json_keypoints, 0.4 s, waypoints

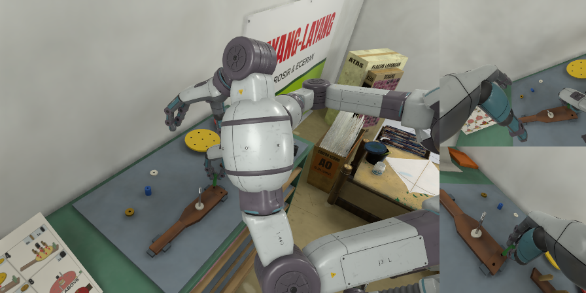R 768 88 921, 5 0 -100, 99 10 5, 3, tips 21 44 153, 34 70 155, 9 65 154. L 759 266 1248, 0 0 -100, -100 0 0, 119, tips 21 14 152, 30 -130 154, 6 -130 154. Base. Camera 499 808 1677, 27 -73 -63, -92 -39 7
{"right": {"points": [761.7, 87.5, 1040.6, 755.9, 86.5, 920.2, 779.3, 88.8, 921.3], "thumb": [21.2, 43.8, 153.4], "index": [33.7, 70.5, 155.2], "middle": [8.6, 64.9, 153.9]}, "left": {"points": [758.6, 266.3, 1367.5, 689.1, 266.0, 1247.6, 828.1, 266.0, 1247.5], "thumb": [21.3, 13.6, 151.9], "index": [30.0, -129.6, 153.6], "middle": [5.8, -130.1, 154.5]}, "base": [0.0, 0.0, 0.000]}

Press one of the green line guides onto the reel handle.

{"right": {"points": [761.9, 87.2, 1034.6, 757.6, 86.7, 914.3, 777.5, 88.7, 915.2], "thumb": [23.2, 49.8, 152.0], "index": [32.7, 63.5, 152.9], "middle": [8.6, 65.1, 154.1]}, "left": {"points": [758.0, 266.2, 1367.3, 688.4, 266.1, 1247.4, 827.4, 266.2, 1247.3], "thumb": [21.3, 13.5, 151.9]}, "base": [0.8, 0.1, 0.000]}
